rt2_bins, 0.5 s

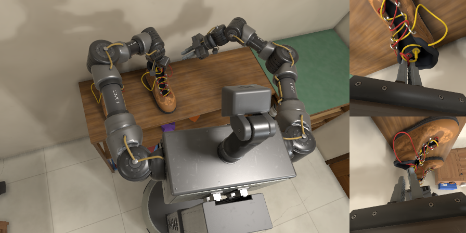R 647 -22 280, 7 72 -69, -97 -10 -21, 14. L 645 98 208, 28 -20 -94, 58 82 0, 4. Base. Camera -100 242 1196, 41 -16 -90, -15 -98 10

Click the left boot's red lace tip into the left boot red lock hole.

0 128 128 128 128 128 128 222 126 128 121 128 128 128 255 128 128 128
